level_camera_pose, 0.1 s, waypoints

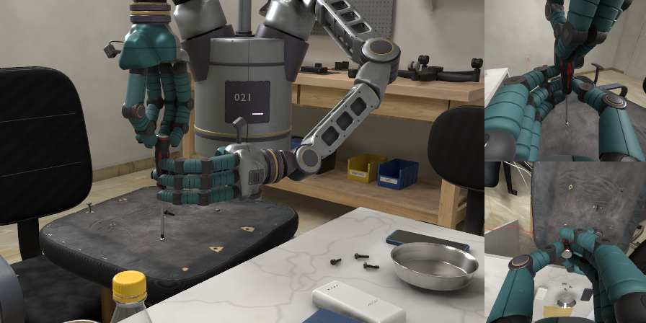R -185 255 1234, 1 100 0, 46 0 89, 14, tips 0 -18 230, 37 0 229, 0 25 234, -37 19 234. L -159 350 1231, -89 -1 -45, -45 0 89, 16, tips 0 27 231, 37 -22 234, 0 -17 234, -37 -11 235. Camera 461, 0 25 97, 100 -1 0
R454564559501600500546500589014t500500500i500500500m500500500r500500500 L460588558411499455455500589016t500500500i500500500m500500500r500500500

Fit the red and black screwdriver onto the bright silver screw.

R453568559499600500535500594001t500522490i500500499m500486496r500484495 L460590558414500449449500586001t500475489i500513495m500514494r500516493
